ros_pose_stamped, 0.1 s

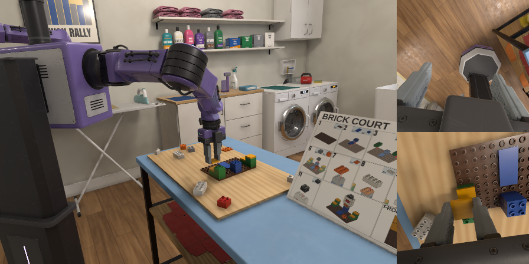R 235 -491 86, 0 1 -100, 72 -69 0, 31. L 478 292 387, 0 0 -100, 0 -100 0, 94. Camera -642 -679 444, 93 25 -27, 24 -97 -6
right_pose: {position: {x: 0.2354, y: -0.4906, z: 0.0862}, orientation: {x: -0.919, y: -0.393, z: -0.001, w: 0.002}}
right_gripper: {position: 0.0312}
left_pose: {position: {x: 0.4780, y: 0.2925, z: 0.3870}, orientation: {x: 1.000, y: 0.000, z: 0.000, w: 0.000}}
left_gripper: {position: 0.0940}

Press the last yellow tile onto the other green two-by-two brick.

right_pose: {position: {x: 0.2214, y: -0.5156, z: 0.0787}, orientation: {x: -0.918, y: -0.396, z: -0.001, w: -0.001}}
right_gripper: {position: 0.0207}
left_pose: {position: {x: 0.4784, y: 0.2925, z: 0.3868}, orientation: {x: 1.000, y: 0.000, z: 0.000, w: 0.000}}
